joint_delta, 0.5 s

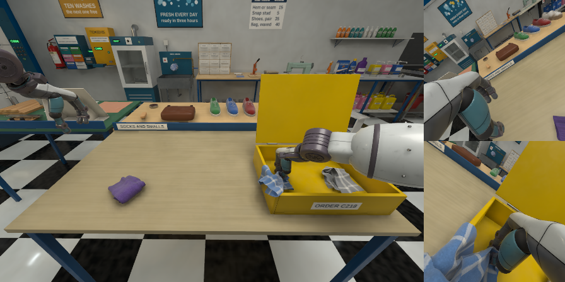R joints 131 61 -113 110 54 -53 64, 767 -298 31, 0 -1 -100, 100 1 0, 0, tips 21 41 152, 33 56 153, 8 56 152. L joints 146 71 -106 91 -95 62 -158, 799 521 255, 0 0 -100, -100 0 0, 60, tips 21 -18 153, 34 -98 154, 9 -99 154. Torso joints 365. Base. Head 0 32. Camera 245 0 517, 85 0 -52, 0 -100 0

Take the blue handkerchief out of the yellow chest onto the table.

R540508519515548462471500t502519494i497493497m499494497 L498500499500500498500501t500500500i500500500m500500500 T502 B500500500 E500500
